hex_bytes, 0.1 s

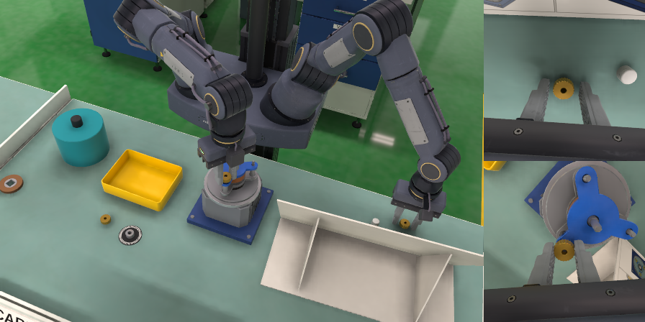R -2 738 618, 0 100 0, 86 0 50, 23. L 449 901 621, 0 100 -1, -94 0 35, 36. Base. Camera 916, 3 74 67, 100 -4 0

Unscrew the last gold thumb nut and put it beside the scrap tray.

8008008008097FC780FFF804803800800800800AD1800800800
